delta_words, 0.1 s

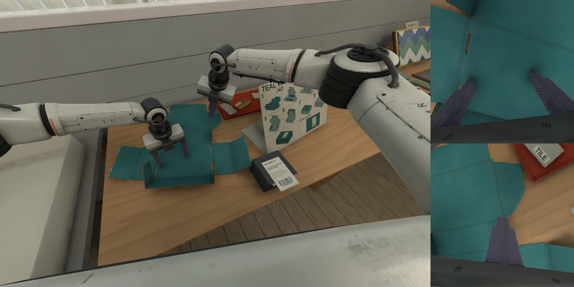R -17 425 502, -15 96 22, 94 20 -27, 0. L -178 525 328, -1 100 1, 88 0 48, 98. Base. Head -8 52. Camera 1340, 0 79 62, 100 0 0

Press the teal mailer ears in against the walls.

R left 2 down 3 away 4 tipaway 0 L left 5 down 25 near 9 tipnear 2 tipleft 1 open 1 B500500500
